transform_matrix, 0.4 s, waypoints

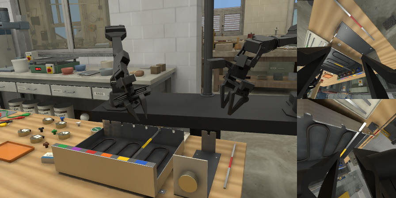R 464 -205 932, 42 53 -73, -56 79 25, 28. L 488 92 990, 11 -35 -93, 96 28 1, 66. Camera 1230 69 1239, -91 -29 -28, -29 96 -5
right matrix: -0.714 -0.557 0.425 0.464 -0.300 0.791 0.533 -0.205 -0.633 0.253 -0.732 0.932; gripper: 0.028
left matrix: -0.259 0.959 0.112 0.488 0.891 0.282 -0.355 0.092 -0.372 0.007 -0.928 0.990; gripper: 0.066

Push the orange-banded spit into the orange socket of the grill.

right matrix: -0.483 -0.840 0.248 0.382 -0.633 0.531 0.563 -0.214 -0.605 0.115 -0.788 0.932; gripper: 0.031
left matrix: -0.261 0.959 0.112 0.488 0.891 0.284 -0.355 0.092 -0.372 0.007 -0.928 0.990
